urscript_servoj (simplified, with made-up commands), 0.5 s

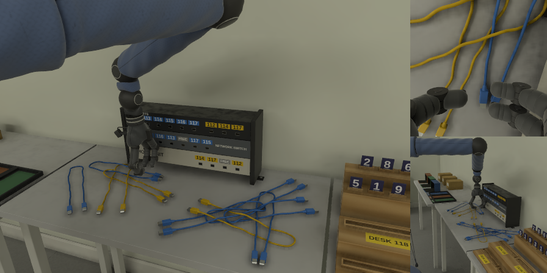R joints 95 27 -120 99 -65 -3 161, 753 -140 50, 3 -7 -100, 100 1 3, 28, tips 0 -26 159, 15 24 160, -15 24 160. Torso joints 731. Base. Camera -197 -680 624, 87 29 -39, 30 -95 -4
servoj([1.6518, 0.4681, -2.0863, 1.7323, -1.1423, -0.0609, 2.8085])
rq_move(208)
set_thumb([0.000, -0.026, 0.159])
set_index([0.015, 0.024, 0.160])
set_middle([-0.015, 0.024, 0.160])
set_torso([0.731])
set_base([0.000, 0.000, 0.0000])

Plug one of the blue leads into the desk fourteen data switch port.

servoj([1.6108, 0.4881, -2.1007, 1.7052, -1.0348, -0.0723, 2.6710])
rq_move(226)
set_thumb([0.000, -0.021, 0.159])
set_index([0.015, 0.019, 0.160])
set_middle([-0.015, 0.019, 0.160])
set_torso([0.734])
